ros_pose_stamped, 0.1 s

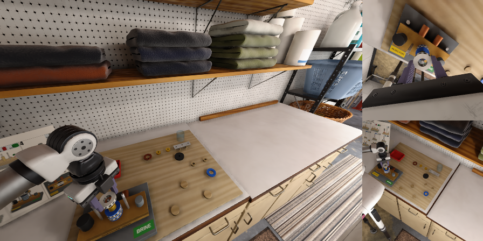R 524 99 160, 0 0 -100, 71 -70 0, 44. Base. Camera 253 -35 556, 79 -33 -51, -39 -92 0
pose: {position: {x: 0.5242, y: 0.0988, z: 0.1598}, orientation: {x: 0.922, y: 0.387, z: -0.002, w: 0.002}}
gripper: {position: 0.0436}
base: {forward: 0.0000, left: 0.0000, turn_left: 0.000}

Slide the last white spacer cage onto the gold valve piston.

pose: {position: {x: 0.5242, y: 0.0988, z: 0.1397}, orientation: {x: 0.922, y: 0.387, z: -0.001, w: 0.002}}
gripper: {position: 0.0308}
base: {forward: -0.0001, left: 0.0000, turn_left: 0.000}
